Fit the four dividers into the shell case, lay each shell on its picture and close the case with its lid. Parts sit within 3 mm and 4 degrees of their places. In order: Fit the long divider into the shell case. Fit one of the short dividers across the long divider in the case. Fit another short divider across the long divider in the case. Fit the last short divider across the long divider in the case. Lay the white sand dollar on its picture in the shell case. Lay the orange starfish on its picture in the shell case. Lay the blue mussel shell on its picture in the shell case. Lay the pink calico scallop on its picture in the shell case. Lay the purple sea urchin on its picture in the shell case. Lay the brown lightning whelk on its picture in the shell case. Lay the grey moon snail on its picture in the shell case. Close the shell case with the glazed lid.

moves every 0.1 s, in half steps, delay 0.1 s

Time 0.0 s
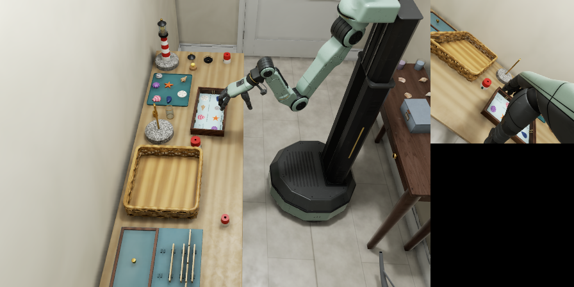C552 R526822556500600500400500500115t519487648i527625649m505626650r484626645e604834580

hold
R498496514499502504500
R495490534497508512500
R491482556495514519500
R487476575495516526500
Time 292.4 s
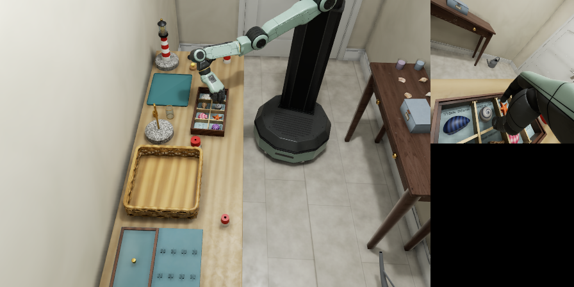C552 R503857606501600498565498424023t520527649i520586650m508553590r487548580e557800661

hold
hold
Ri500501500
Rt518506501i500513500m500499505r500500501
Rt548530491i501538496m498511536r500499519
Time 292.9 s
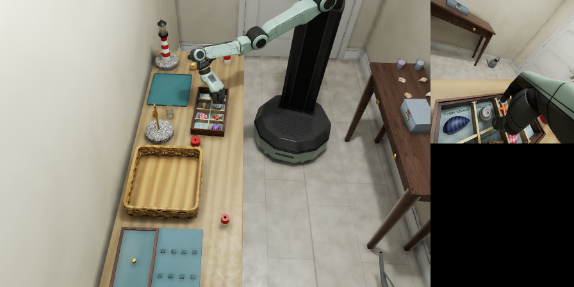C552 R503857606501600498565498424024t531530650i520595650m508552594r487548581e557799661

Rt560555472i508567480m495562560r496531556
Rt542571454i510566469m498615535r492592555
Rt500570449i511540475m500611496r492616518
Rt483545466i508517485r496586483
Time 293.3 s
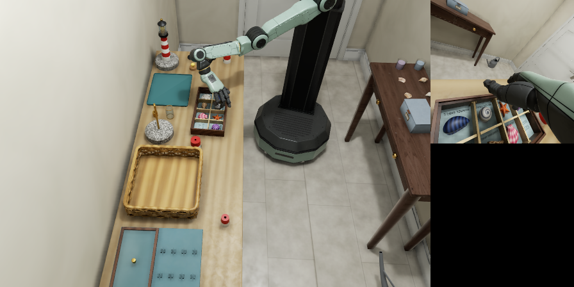C552 R503857606501600498565498424036t581613597i531666622m505669636r478650636e557799661

Rt488517487m501519486
Rt496501501i503498502m500498501r499512489
Rt497490513i502485514m500442524r501477515
Rt487483518i503476519m501385499r505409516
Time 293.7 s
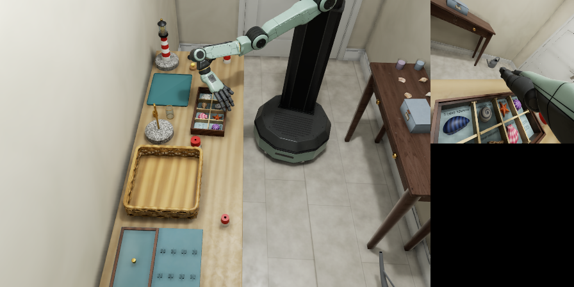C552 R503857606501600498565498424015t569616600i536660628m506640649r479652634e557799661

Rt476477517i502474518m501387449r509380471
Rt475482510m501435431r507414429
Rt484490503i501491505
Rt493497500i500492504m500499487r500499473
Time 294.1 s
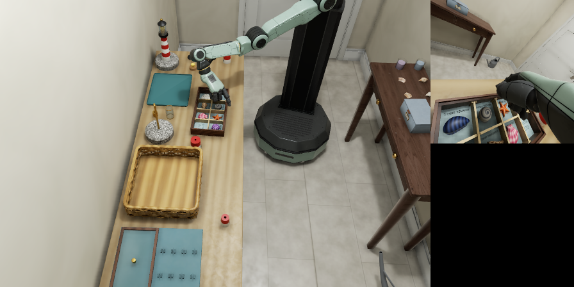C552 R503857606501600498565498424000t542595613i538637642m507547583r487545574e557799661

Rt498497501m500501493r500501494
R500498503m500501494
R495496514504506502500t500498501m500501496
R491494525505516503500
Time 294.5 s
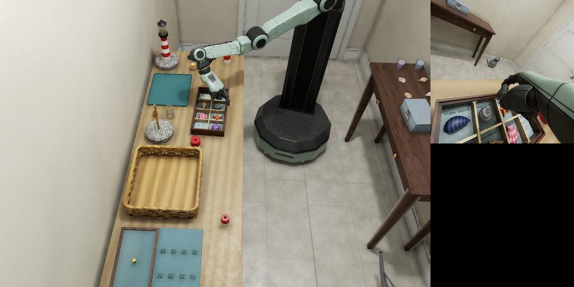C552 R502856608500600500562500422000t541593614i537632645m507548577r487545571e557801662

R487494538509524505500
R480494549513530507500
R478496553513534507500
R478500553513534507500
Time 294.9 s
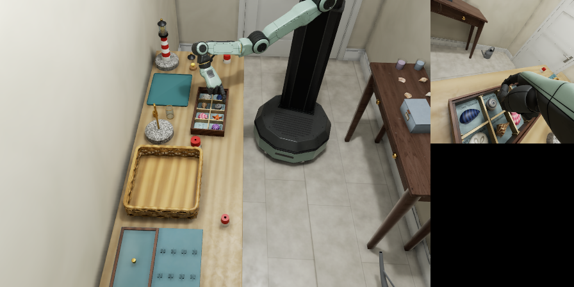C552 R498855618496600508545509411000t541593614i537632645m507548577r487545571e560812668

R477504551515534506500
R477506549514532505500
R482506539511524504500
R488506530508518504500
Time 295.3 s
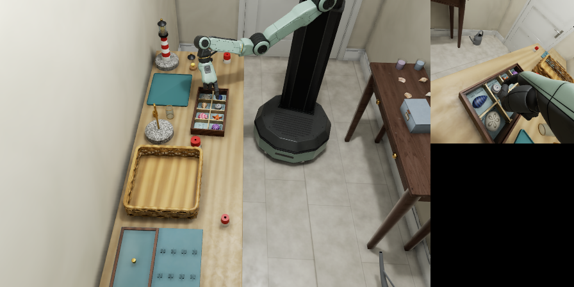C552 R493856629496598519523519405000t541593614i537632645m507548577r487545571e562817672

hold
R500502503503502500500
hold
hold
